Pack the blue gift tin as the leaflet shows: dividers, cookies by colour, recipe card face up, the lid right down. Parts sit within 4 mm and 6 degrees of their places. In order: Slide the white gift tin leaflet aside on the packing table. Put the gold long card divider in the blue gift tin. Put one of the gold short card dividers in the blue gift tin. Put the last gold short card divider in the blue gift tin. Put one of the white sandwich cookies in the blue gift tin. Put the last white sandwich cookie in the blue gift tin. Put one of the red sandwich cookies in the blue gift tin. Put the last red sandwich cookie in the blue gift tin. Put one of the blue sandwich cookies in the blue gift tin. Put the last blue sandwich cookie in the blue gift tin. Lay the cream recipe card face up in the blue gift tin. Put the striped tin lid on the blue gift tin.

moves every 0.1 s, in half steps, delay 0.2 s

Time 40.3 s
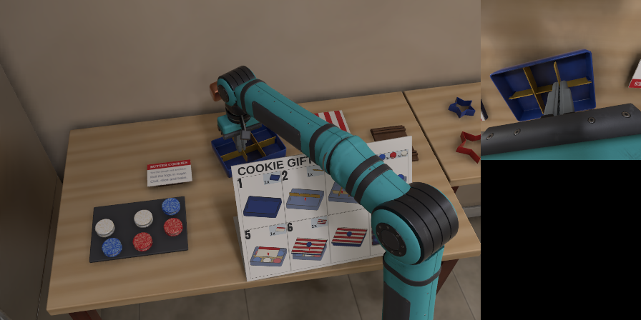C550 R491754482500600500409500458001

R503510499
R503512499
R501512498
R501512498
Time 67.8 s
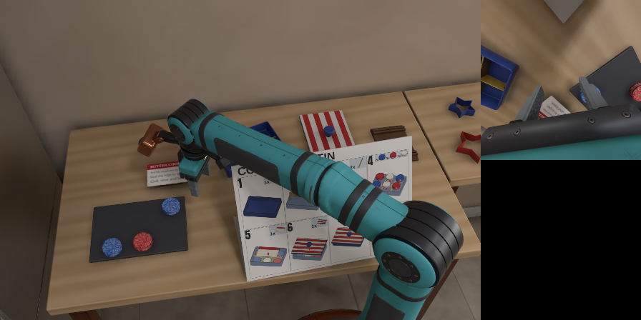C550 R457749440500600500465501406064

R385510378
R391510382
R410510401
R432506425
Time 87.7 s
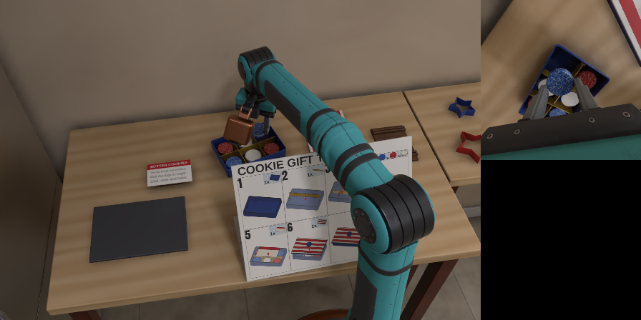C550 R506751501499600499594500466047

hold
hold
R502510499
R501522497
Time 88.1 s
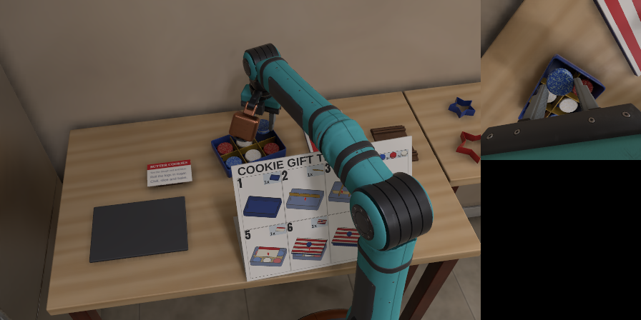C550 R506751502500600500594500466047

R501530497
R501528497
R501524497
R501522497500500500504
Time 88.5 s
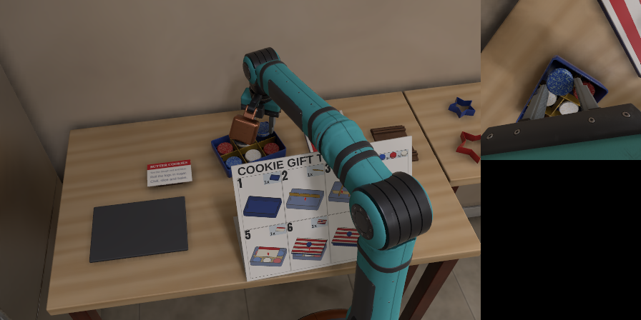C550 R506755502500600500594500466047

hold
hold
R502500499
hold
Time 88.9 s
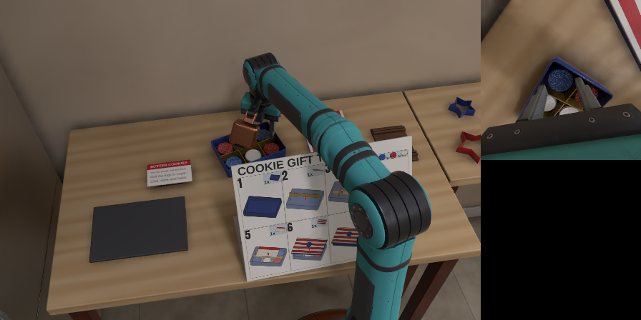C550 R506759502500600500594500466051

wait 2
R500478496
R493460494500504500500
R467446480500516500500
R435450462500532500540
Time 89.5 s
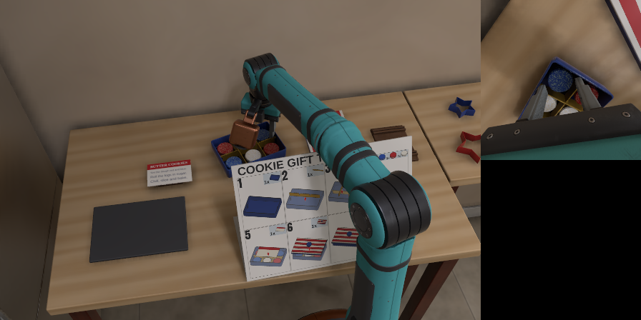C550 R506758502500600500594500465051

R401466446501546502540
R378484434501556502540
R369496429501562502540
R364502429500564500540
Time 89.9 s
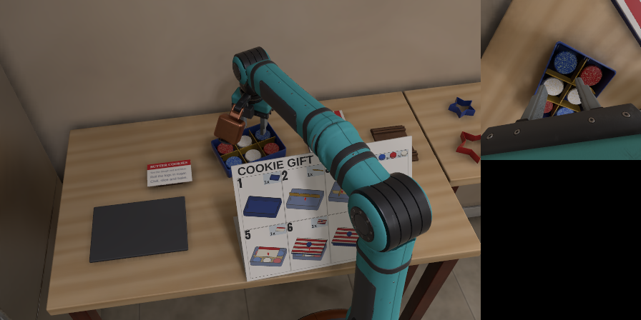C550 R495750497500600500586500449051

R364502426500564500540
R362502426500564503500
R362500426500564503500
R365502427500562503500
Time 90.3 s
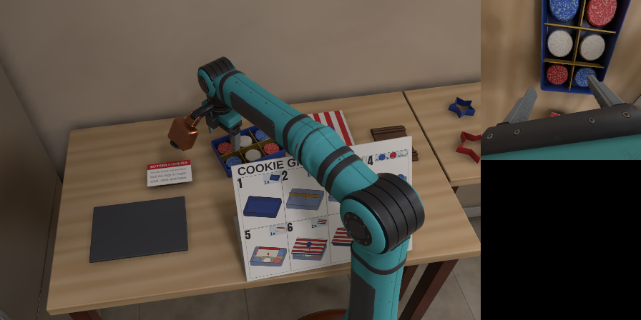C550 R470751484501600500559500419098

R369502430499560502500
R380502435499556502500
R404500448499544502500
R430500460499532502500
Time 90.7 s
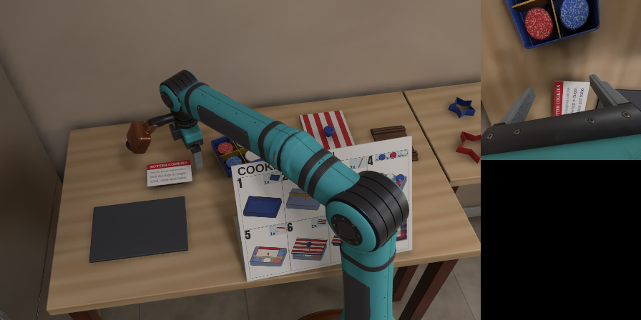C550 R449751473501600500528500404098

R460498477500518502500
hold
hold
hold
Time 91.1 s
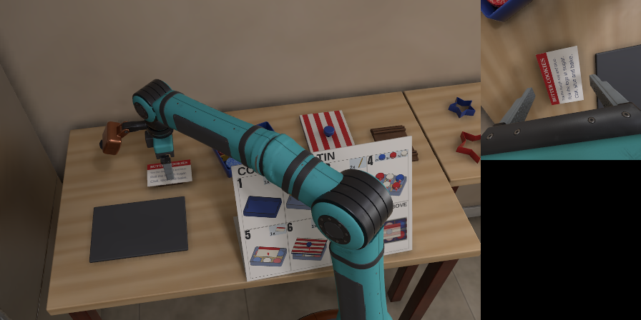C550 R440752468500600500515500401098

hold
R502512498
R502526498
R500540498
R500546498
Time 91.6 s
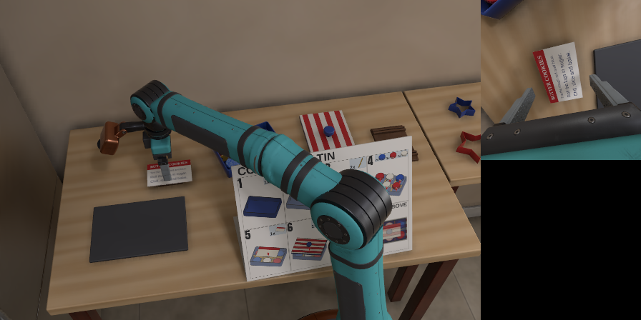C550 R440753468500600500514500401098

R500542498
R502536498
R502522498
hold
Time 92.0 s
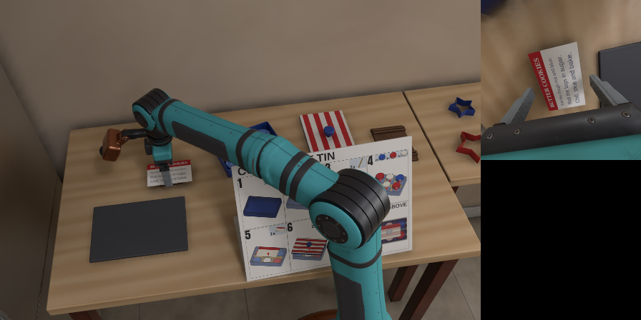C550 R439760468500600500514500401098

hold
R502498498502500500478
hold
hold
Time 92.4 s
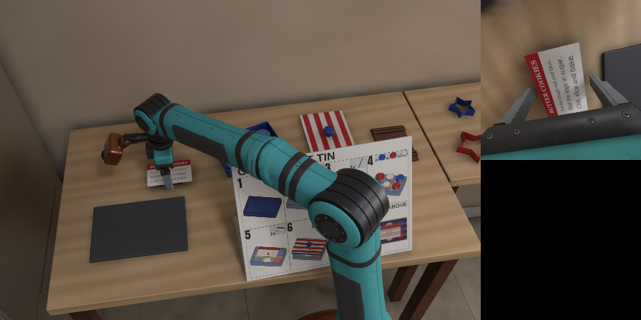C550 R439762468500600500514500401098

hold
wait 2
R502478498
R506458501
R529440508500496500500
